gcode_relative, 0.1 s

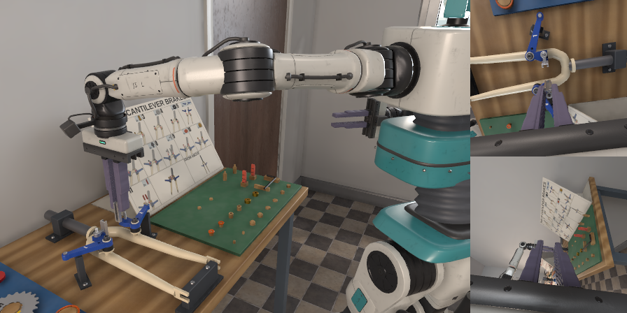R 390 51 198, 11 99 0, 0 0 -100, 22. L 186 753 122, 0 0 -100, 76 65 0, 13. Base. Camera -550 754 513, 87 -32 -37, -34 -94 1

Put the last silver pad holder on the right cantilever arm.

T2 G91 G1 X-0.4 Y-0.1 Z-1.6 A-0.1 B0.2 C0.3 S0.0
